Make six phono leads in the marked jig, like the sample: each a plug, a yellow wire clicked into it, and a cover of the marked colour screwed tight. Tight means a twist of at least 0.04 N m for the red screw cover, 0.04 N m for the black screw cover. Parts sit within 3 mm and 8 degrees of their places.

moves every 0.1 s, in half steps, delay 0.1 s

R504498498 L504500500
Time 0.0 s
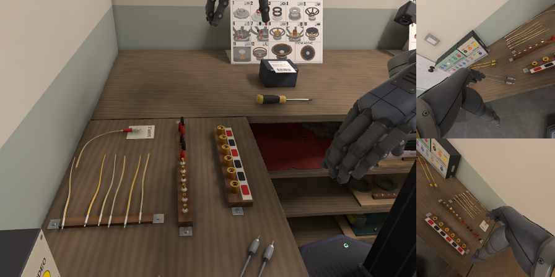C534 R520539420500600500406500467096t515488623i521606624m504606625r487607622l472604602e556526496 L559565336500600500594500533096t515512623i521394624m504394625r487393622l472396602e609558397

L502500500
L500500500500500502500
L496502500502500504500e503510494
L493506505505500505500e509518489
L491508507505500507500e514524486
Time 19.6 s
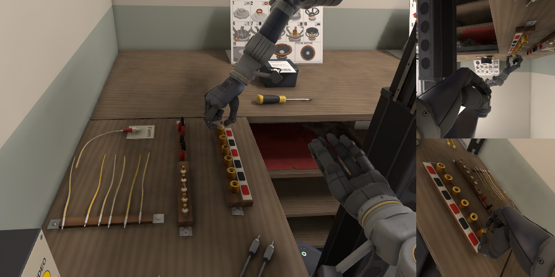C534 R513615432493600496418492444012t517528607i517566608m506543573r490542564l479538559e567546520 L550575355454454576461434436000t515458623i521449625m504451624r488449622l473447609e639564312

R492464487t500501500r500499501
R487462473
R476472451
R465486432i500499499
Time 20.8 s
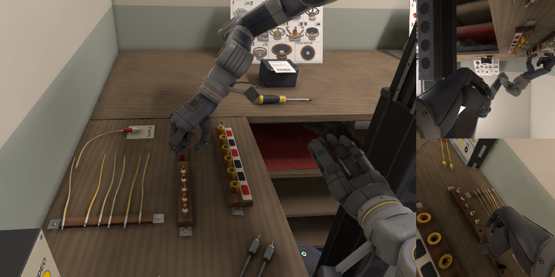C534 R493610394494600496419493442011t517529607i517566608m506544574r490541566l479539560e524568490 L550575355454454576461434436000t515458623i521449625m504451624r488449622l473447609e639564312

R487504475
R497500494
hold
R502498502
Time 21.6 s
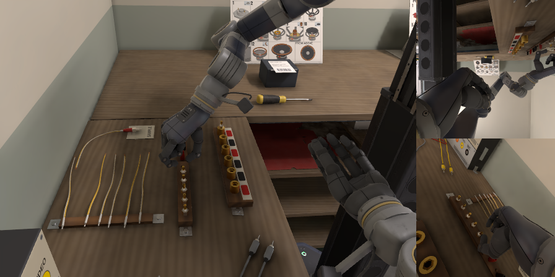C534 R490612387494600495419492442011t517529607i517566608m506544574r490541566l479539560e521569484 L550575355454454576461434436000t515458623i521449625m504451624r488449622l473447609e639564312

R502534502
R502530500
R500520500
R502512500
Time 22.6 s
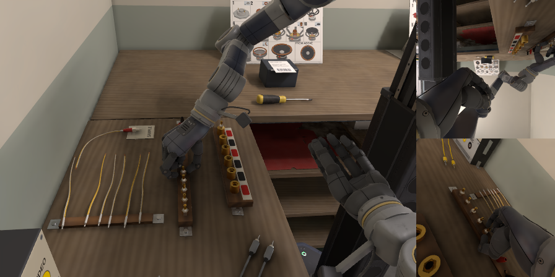C534 R490620387494600495419492442011t517529606i517565608m506544574r490541566l479539560e524572484 L550575355454454576461434436000t515458623i521449625m504451624r488449622l473447609e639564312

R500500502i501495500
Ri501495500
Rt500502500i500495500
Rt500502500i500495500
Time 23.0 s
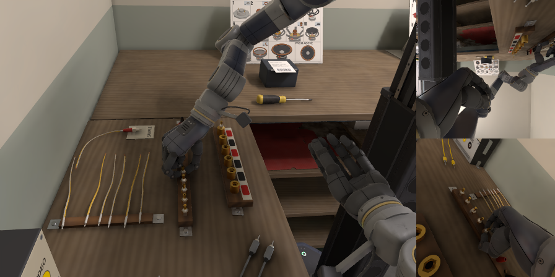C534 R490620387494600495419492442003t518533606i519559608m506544574r490541566l479539560e524572484 L550575355454454576461434436000t515458623i521449625m504451624r488449622l473447609e639564312

Rt500498500i500499500
R502492502t500501499i500498498m500500499l500500499
R502484502t501503498i501496497m500500497r500500497l500500497
R502476502t501506497i501495497e488488501
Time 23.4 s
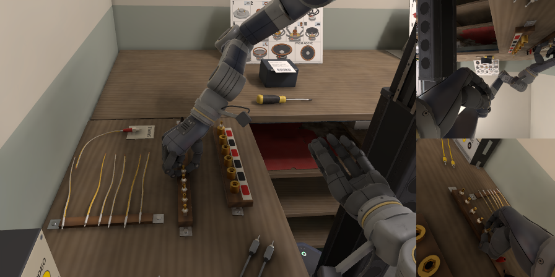C534 R490619387494600495419492442003t518533606i519557607m506544574r490541566l479539559e524572484 L550575355454454576461434436000t515458623i521449625m504451624r488449622l473447609e639564312

R504470501m500500497r500500497l501501497
R513464510t500505498i501494498m500500497r500500497l501501498
R527460525m500500497l501501498
R540466547m500500497r500500497l500500498
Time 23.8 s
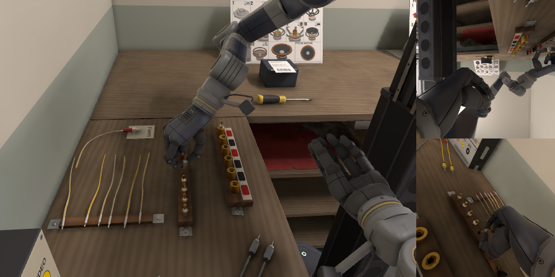C534 R492612389493600495419492442001t518534606i519557608m507544569r490541561l479540555e522570485 L550575355454454576461434436000t515458623i521449625m504451624r488449622l473447609e639564312

R549474566i501494497m500500497l500500498e540478563
R554484580m500500497r500501497l500500498e556468578
R557494584e571462584
R557504582m500500497r500501498l500501498
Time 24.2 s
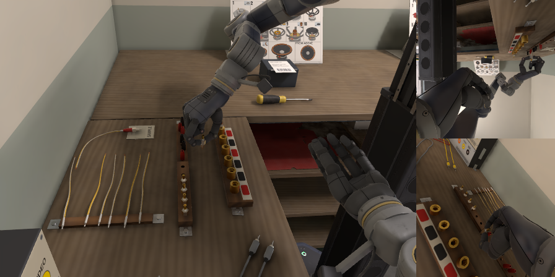C534 R502607404493600495419491442001t518534606i518557608m507544566r490541558l479541553e531566498 L550575355454454576461434436000t515458623i521449625m504451624r488449622l473447609e639564312

R552508576
R546510563
R538510548m500501499r500501499
R521506526
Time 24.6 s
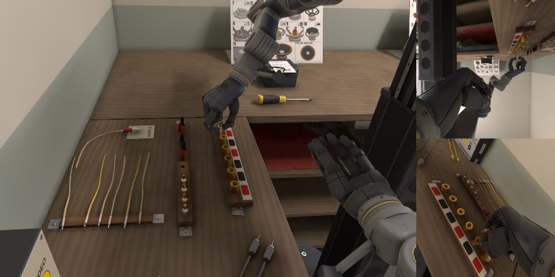C534 R513609419493600495419492442001t518534606i518557608m507544563r490542557l478541551e549556514 L550575355454454576461434436000t515458623i521449625m504451624r488449622l473447609e639564312

R507502507
hold
hold
hold
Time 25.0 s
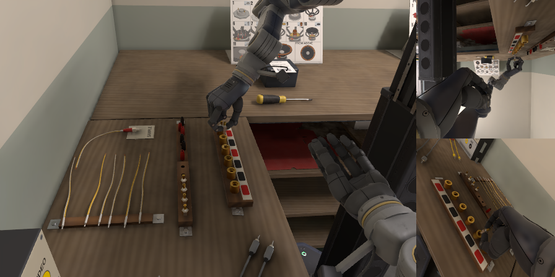C534 R514610421493600495419492442002t518534606i518557608m507545563r490542556l478541551e554553516 L550575355454454576461434436000t515458623i521449625m504451624r488449622l473447609e639564312

hold
R502508500500502500500r499501499
R502516500500504500500t500504498i501495497
R500518500500504500500
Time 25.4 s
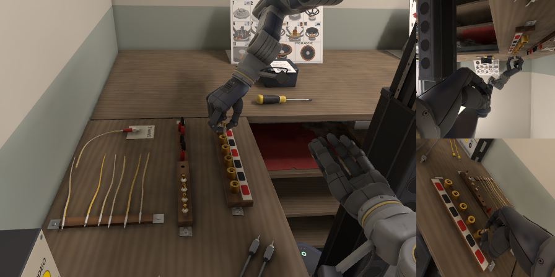C534 R515611421494600495419492443002t518534606i518557608m507545563r490543556l478542551e554553516 L550575355454454576461434436000t515458623i521449625m504451624r488449622l473447609e639564312

R500516500t500503498
R502512500i501496498
R502506500
R500502498m500500501r500500501
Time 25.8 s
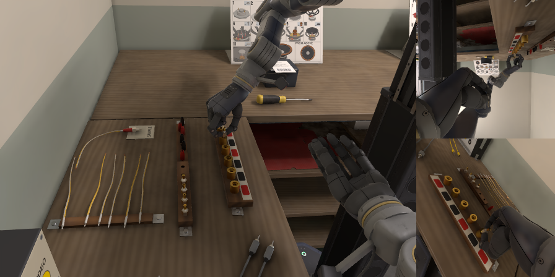C534 R514614421494600495418492444002t518534606i519557608m507545563r489543556l478542551e555556515 L550575355454454576461434436000t515458623i521449625m504451624r488449622l473447609e639564312

R498500500
R498500502
R500500504t500502499l500500501
R504500503
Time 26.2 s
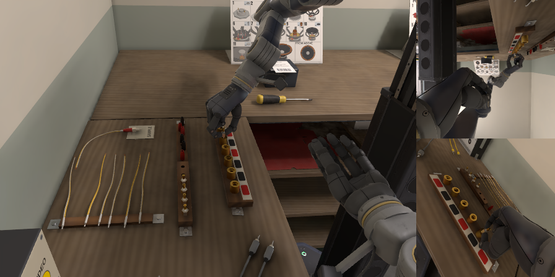C534 R514614421494600495418492444002t518534606i519557608m507545563r490543557l478542551e555556515 L550575355454454576461434436000t515458623i521449625m504451624r488449622l473447609e639564312

R506500499
Rl501500500
R502500498
R500500500
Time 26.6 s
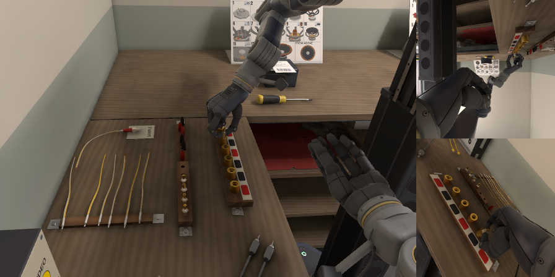C534 R514615421494600495418492444002t518534606i519557608m507545563r490543557l478542552e556556515 L550575355454454576461434436000t515458623i521449625m504451624r488449622l473447609e639564312

hold
hold
hold
R502500500t500501499i500498499
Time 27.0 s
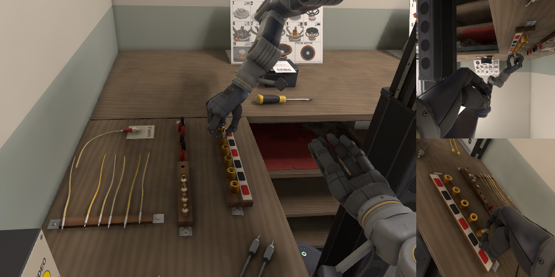C534 R514615421494600495418492444002t518534606i519557608m507545563r490543557l478542552e556556515 L550575355454454576461434436000t515458623i521449625m504451624r488449622l473447609e639564312

Rt501500500i500499500
Rt500498500i500502500
Rt500497501i500503500
Rt500496500i500504500
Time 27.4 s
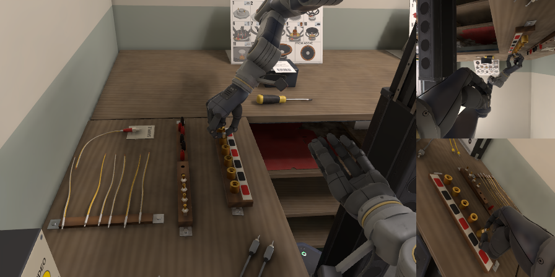C534 R514615421494600495418492444004t518533606i519558608m507545563r490543557l478542552e556556515 L550575355454454576461434436000t515458623i521449625m504451624r488449622l473447609e639564312

Rt499495501i499507500m500499503r500500502l500499502
R500500500t499497500m500499506r500498504l500498503
Rm500500506r500498506l501498503
Rm500500506l501498503
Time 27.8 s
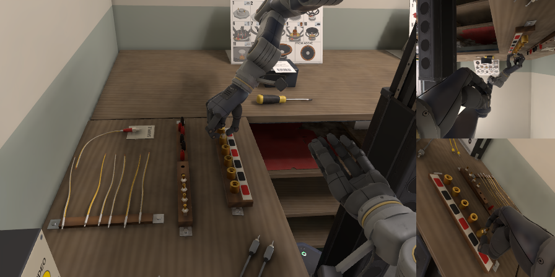C534 R514615421494600495418492444012t517528607i518565608m507544568r490542560l478540554e556556515 L550575355454454576461434436000t515458623i521449625m504451624r488449622l473447609e639564312

Rm500499505r500501503l501499503
Rr500500502
R502498500r500500502l500500502
R502490500
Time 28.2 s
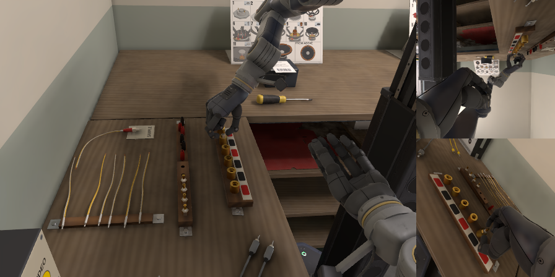C534 R514615421494600495418492444012t517528607i518566608m507543574r490541564l479539557e556556515 L550575355454454576461434436000t515458623i521449625m504451624r488449622l473447609e639564312

R502478500r500499501l500500501
R497468494r500499501l500501501
R490462485
R480468468
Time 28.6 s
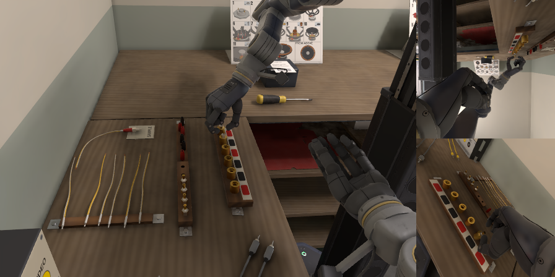C534 R514609420494600495418492444012t517528607i518566608m507543574r490540566l478539559e554555515 L550575355454454576461434436000t515458623i521449625m504451624r488449622l473447609e639564312

R469478447
R461492430
R456504421500498500500e422554421
R455512417e427544418
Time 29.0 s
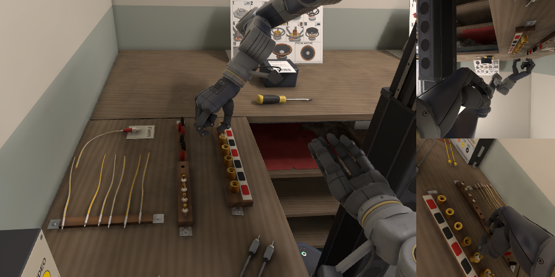C534 R506606407494600495418492443012t517528607i518566608m507543574r490540566l478539559e540564505 L550575355454454576461434436000t515458623i521449625m504451624r488449622l473447609e639564312

R455516417e439536417
R456516423500498502500
R459516429
R464514438
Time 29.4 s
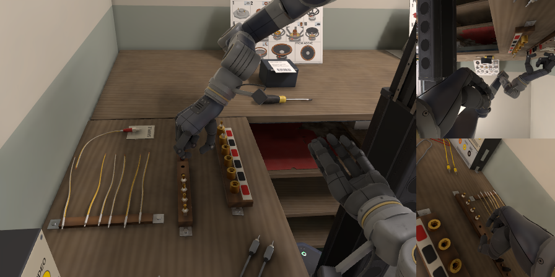C534 R496609389494600496419493442012t517528607i518566608m507543574r490540566l478539559e526572487 L550575355454454576461434436000t515458623i521449625m504451624r488449622l473447609e639564312

R471512449
R482508466498498502500
R492502487
hold
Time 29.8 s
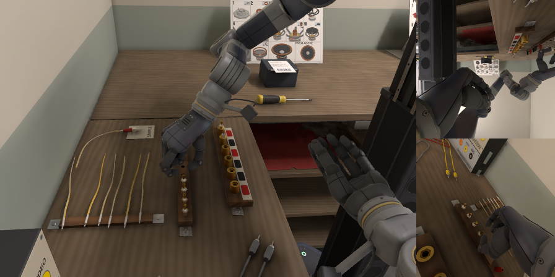C534 R491612379494600496419493441012t517528607i518566608m507543574r490540566l478539559e520574476 L550575355454453576461434436000t515458623i521449625m504451624r488449622l473447609e639564312

hold
hold
hold
R500516502
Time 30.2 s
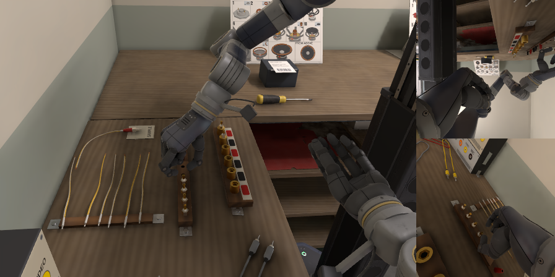C534 R491612379494600496419492441012t517528607i518566608m507543574r490540566l478539559e520574476 L550575355454454576461434436000t515458623i521449625m504451624r488449622l473447609e639564312

R500532502e508508503
R500536502e508508503
R500530502500502500500e508508501
R500520502
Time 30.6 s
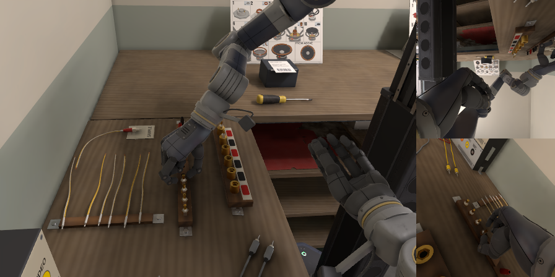C534 R490618379494600496419492441012t517528607i518566608m507543574r490540566l478539559e522575476 L550575355454454576461434436000t515458623i521449625m504451624r488449622l473447609e639564312

R502512502
hold
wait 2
Rt501504501i501495500
hold
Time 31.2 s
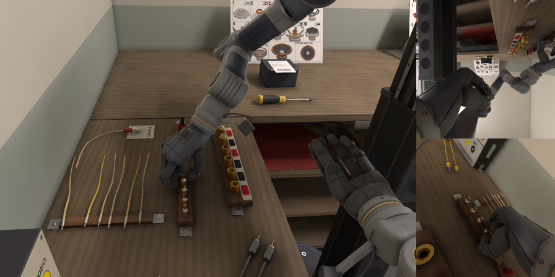C534 R491620380494600496419492442011t517528606i518566608m507543574r490540566l478539559e523576476 L550575355454454576461434436000t515458623i521449625m504451624r488449622l473447609e639564312

R500500500i500495500
Ri500495500
Rt500502500i500495500
R502500502t500502500i501494500
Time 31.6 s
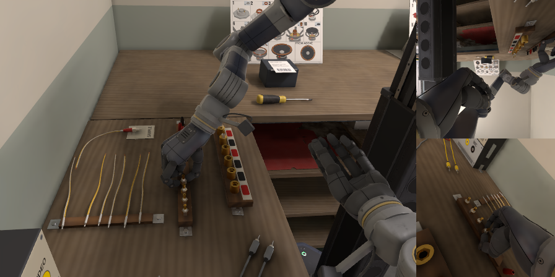C534 R490620380494600496419493442004t518532606i518560608m507543574r490540566l478539559e522576476 L550575355454454576461434436000t515458623i521449625m504451624r488449622l473447609e639564312

R502494502t500498500i501494499
R502486502t500500499i500498498
R502476502t501504498i501497497m500500498r500500498l501500499
R504468501t501508497i501496497m500500497r500500497l501500497
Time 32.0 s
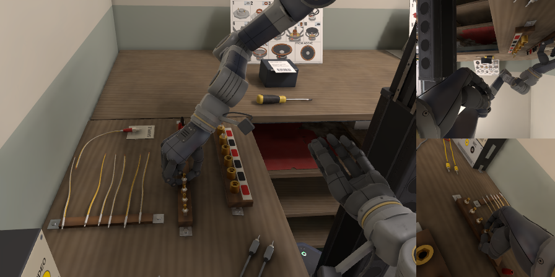C534 R490619380494600496419492442003t517531607i519555608m507543574r490540566l478539559e522576476 L550575355454454576461434436000t515458623i521449625m504451624r488449622l473447609e639564312

R513464510m500500497r500500497
R527462523t500506497i501494497m500500497r500500497l501500497
R539466541m500500497r500500497e515490538
R549474556m500500497r500500497l500500498e527488555
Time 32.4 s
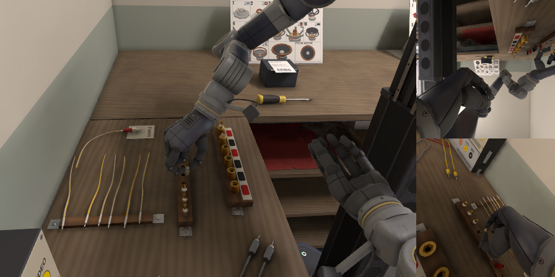C534 R493611382494600496419492442001t518534606i519556608m507543570r490540562l479539556e522574478 L550575355454453576461434436000t515458623i521449625m504451624r488449622l473447609e639564312

R557484569e543488567
R558494575m500500497r500501497l500501498e552482576
R558502573e556474578
R555508568m500500497r500501498l500501498e555466572
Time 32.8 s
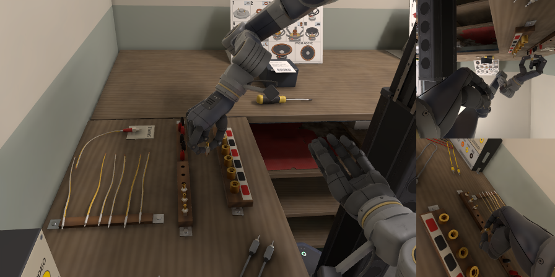C534 R505608396493600495419492442001t518534606i519556608m507543567r490540559l479540554e531571492 L550575355454454576461434436000t515458623i521449625m504451624r488449622l473447609e639564312

R547510557e548466560
R537510542m500501498r500501498l500501498
R521506524
hold
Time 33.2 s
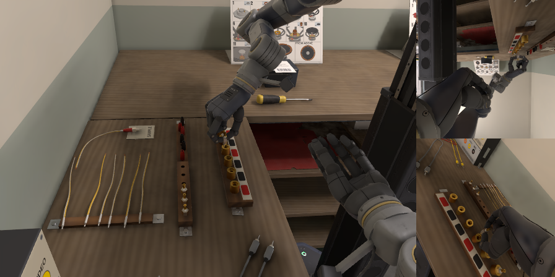C534 R515610408493600495419492442001t518534606i519556608m507544564r490541557l478541552e542564505 L550575355454454576461434436000t515458623i521449625m504451624r488449622l473447609e639564312

Rm500501499r499502499
hold
hold
R502508500500502500500
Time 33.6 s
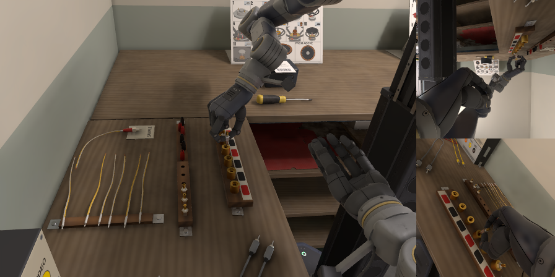C534 R515610409494600496419492442002t518534606i519556608m507545562r490543556l478542551e542563506 L550575355454454576461434436000t515458623i521449625m504451624r488449622l473447609e639564312

R502516500500504500500
R502520500t501504498i501495498
R502516500i500495498
R502510500
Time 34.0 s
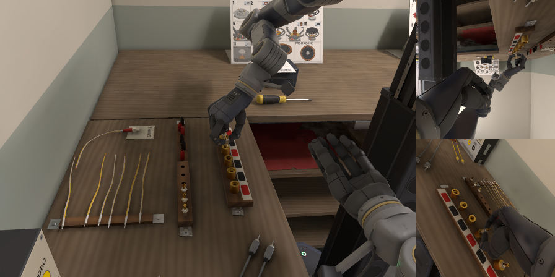C534 R515613409494600496418492443002t518534606i519556608m507545562r490543556l478542551e543565506 L550575355454454576461434436000t515458623i521449625m504451624r488449622l473447609e639564312

R502506500m500500501
R500504500r500500501l500500501
Rt500503499
R498502502
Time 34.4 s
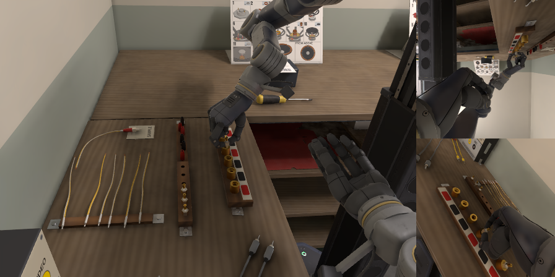C534 R516614409494600496418492443001t518534606i518556608m507545563r490543556l478542551e544565506 L550575355454454576461434436000t515458623i521449625m504451624r488449622l473447609e639564312

R500504504
R502504504500502500500m500500501
R506502501
R504502500500500500500
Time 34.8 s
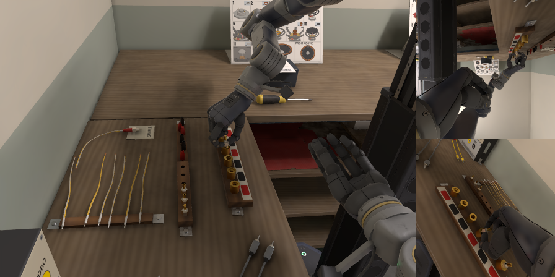C534 R515614410494600495418492444001t518534606i518556608m507545563r490543557l478542551e544565506 L550575355454454576461434436000t515458623i521449625m504451624r488449622l473447609e639564312

R502504500
hold
R502504500
hold
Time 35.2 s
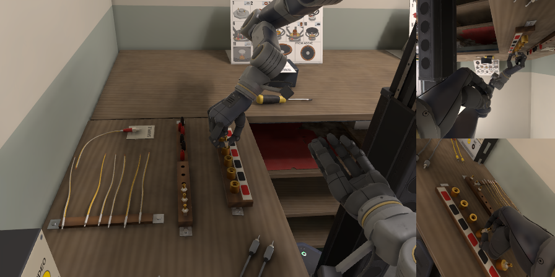C534 R515614409494600495418492444001t518534606i518556608m507545564r490543557l478542551e544565506 L550575355454454576461434436000t515458623i521449625m504451624r488449622l473447609e639564312

hold
R502500502
R502498502
R504500503497500504500
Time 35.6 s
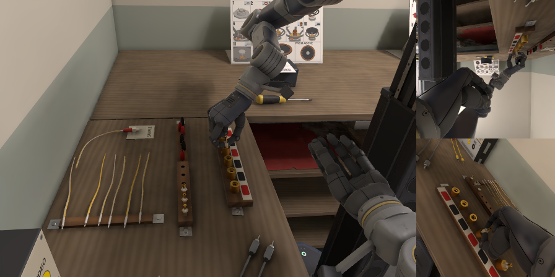C534 R515614409494600495418492444001t518534606i518556608m507545564r490543557l478542551e544565506 L550575355454454576461434436000t515458623i521449625m504451624r488449622l473447609e639564312

R506502503495500509500
R502502504494500499500
R496502502497500488500
R494502497507500489500
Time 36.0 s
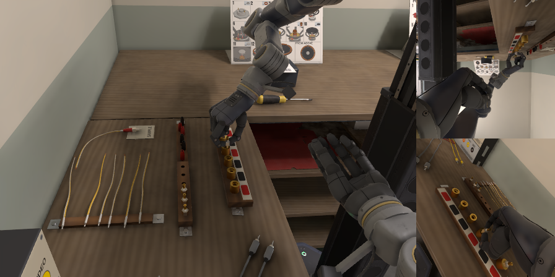C534 R516614410492599492418489444002t518534606i518556608m507545564r490543557l478542551e546564508 L550575355454454576461434436000t515458623i521449625m504451624r488449622l473447609e639564312

R497502492513500494500
R505500493511500505500
R510498497506500513500
R506498503496500513500
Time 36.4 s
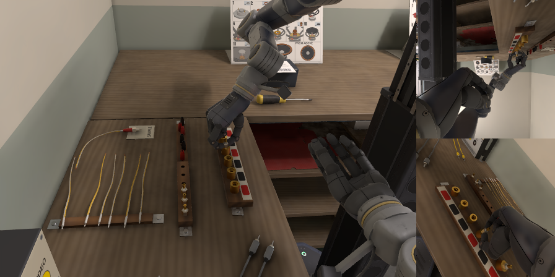C534 R515615409496600498417496444002t518534606i518556609m507545564r490543557l478542551e541566504 L550575355454454576461434436000t515458623i521449625m504451624r488449622l473447609e639564312

R505500505489500505500
R501502506494500497500
R500502500501498492500
hold
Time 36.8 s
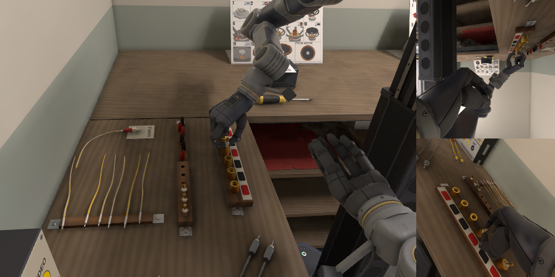C534 R516615410491599494418490444002t518534606i518556609m507545564r490543557l478542551e544564506 L550575355454454576461434436000t515458623i521449625m504451624r488449622l473447609e639564312

hold
hold
Rt500502499i501496498
Rt500501499i500499499
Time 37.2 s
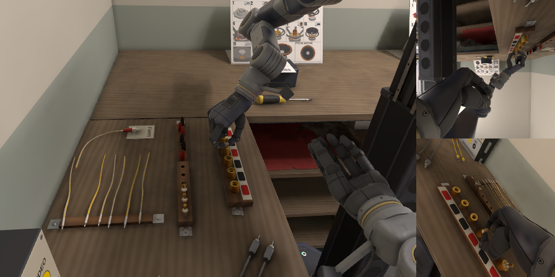C534 R516615409494600496418492443002t518534606i518556609m507545564r490543557l478542551e543564506 L550575355454454576461434436000t515458623i521449625m504451624r488449622l473447609e639564312

Rt500499500i500501500
Rt500498500i500502500
Rt500496501i500503500
Rt500495500i499504499
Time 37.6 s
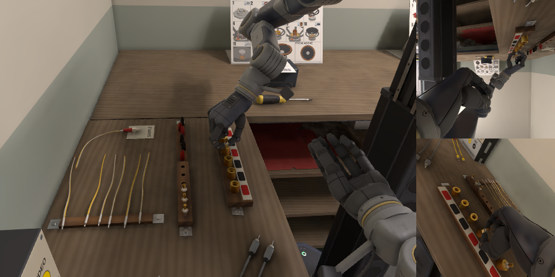C534 R516615409494600496418492443004t518533607i518558609m507545564r490543557l478542551e543564506 L550575355454454576461434436000t515458623i521449625m504451624r488449622l473447609e639564312

R500500502t500495499i499507499m500499504r500498504l501498503
Rt499498499m500500506r500499504l500499503
Rm500500506r500498506l501499505
Rt500501500m500499505r500500504l500500503
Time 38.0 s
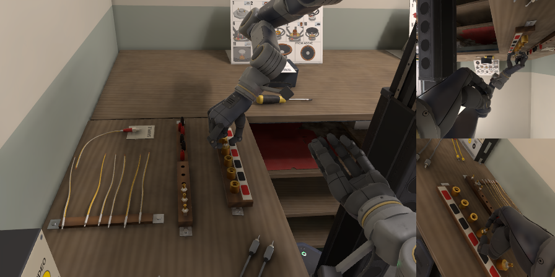C534 R515615409494600495418492443012t518527606i517565608m507544568r490542560l478540554e543564506 L550575355454454576461434436000t515458623i521449625m504451624r488449622l473447609e639564312

Rm500499504r500500502l500500503
R502498500r500500502l500500502
R502496500
R502484500
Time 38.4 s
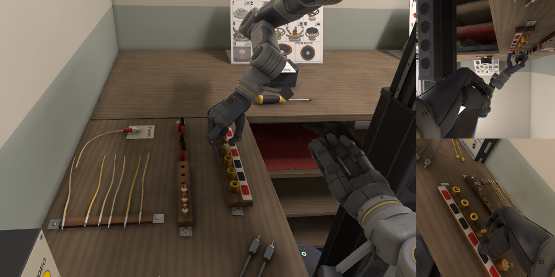C534 R516615409494600496418492444012t517528606i517566608m507544573r490541564l478540558e543564506 L550575355454454576461434436000t515458623i521449625m504451624r488449622l473447609e639564312

R500472498r500499501
R490462487l501499501
R482460470
R467474446r500500501e448536440
